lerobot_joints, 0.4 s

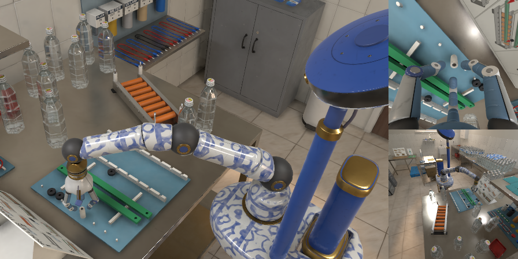R joints -36 60 0 48 0 72 21, 567 374 82, 1 0 -100, 96 28 1, 36, tips 0 -26 147, 23 13 147, -22 13 147. Torso joints 577. Base. Camera -145 929 1200, 37 -66 -66, -83 -56 9
{"j1.pos": -36.4, "j2.pos": 59.5, "j3.pos": 0.3, "j4.pos": 48.0, "j5.pos": -0.4, "j6.pos": 72.1, "j7.pos": 20.7, "grip.pos": 25, "thumb_x.pos": 0.0, "thumb_y.pos": -26.0, "thumb_z.pos": 146.7, "index_x.pos": 22.5, "index_y.pos": 12.6, "index_z.pos": 146.8, "middle_x.pos": -22.4, "middle_y.pos": 12.7, "middle_z.pos": 146.6, "t1.pos": 576.7, "forward.pos": 0.0, "left.pos": 0.0, "turn_left.pos": 0.0}

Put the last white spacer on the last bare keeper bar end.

{"j1.pos": -36.3, "j2.pos": 61.3, "j3.pos": 0.3, "j4.pos": 47.7, "j5.pos": -0.4, "j6.pos": 70.5, "j7.pos": 20.6, "grip.pos": 25, "thumb_x.pos": 0.0, "thumb_y.pos": -25.9, "thumb_z.pos": 146.8, "index_x.pos": 22.8, "index_y.pos": 12.8, "index_z.pos": 146.9, "middle_x.pos": -22.6, "middle_y.pos": 12.7, "middle_z.pos": 146.5, "t1.pos": 576.7, "forward.pos": 0.0, "left.pos": 0.3, "turn_left.pos": 0.0}
